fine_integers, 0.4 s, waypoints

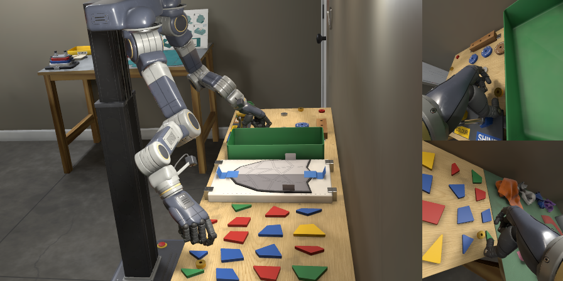R 299 -719 72, 0 0 -100, 81 -58 0, 24, tips 16 20 106, 17 74 108, 6 44 74, -10 40 66, -22 39 60. L 398 100 31, -1 0 -100, -92 -40 1, 24, tips 16 -19 107, 17 -74 108, 6 -44 74, -9 -40 66, -21 -39 59. Base. Camera 537 -1763 775, -16 91 -38, 99 14 -8
29914,-71880,7231,-27925,-14348,-23,2399,1629,1977,10608,1676,7350,10770,591,4402,7434,-1008,4041,6612,-2154,3945,5962,39814,10019,3096,26194,-17238,-70,2449,1635,-1920,10660,1676,-7382,10751,631,-4355,7386,-950,-4041,6620,-2140,-3859,5943,0,0,0

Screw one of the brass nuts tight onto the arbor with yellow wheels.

29953,-71851,7238,-27921,-14352,-26,2420,1636,1929,10698,1676,7364,10775,592,4403,7445,-1010,4040,6614,-2130,3946,5973,39925,9937,2256,26397,-17068,13,2453,1631,-1914,10665,1640,-7463,10720,633,-4368,7351,-950,-4040,6630,-2121,-3862,5951,3,5,0
